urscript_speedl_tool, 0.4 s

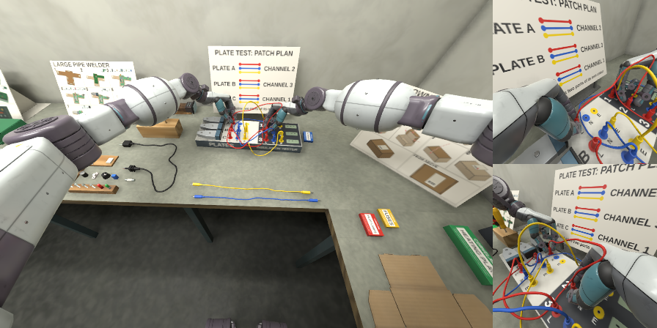R 104 498 633, -49 85 -18, -33 0 94, 8, tips 22 38 153, 23 77 155, 8 55 93. L -74 500 704, 45 85 -26, -50 0 -86, 0, tips 22 -46 153, 24 -71 154, 9 -56 78. Base. Camera 1352, 0 78 63, 100 0 0

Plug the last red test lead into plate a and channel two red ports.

speedl(in_tool([0.000, 0.000, 0.000, 0.00, 0.00, 0.00]), a=5) # right
rq_move(255) # right
set_thumb([0.000, 0.018, 0.001]) # right
set_index([0.004, -0.020, 0.000]) # right
set_middle([-0.002, -0.003, -0.003]) # right
speedl(in_tool([0.000, 0.000, 0.000, 0.00, 0.00, 0.00]), a=5) # left
rq_move(255) # left
set_thumb([0.000, 0.000, 0.000]) # left
set_index([0.000, 0.000, 0.000]) # left
set_middle([0.000, 0.000, 0.000]) # left
set_base([0.000, 0.000, 0.000])
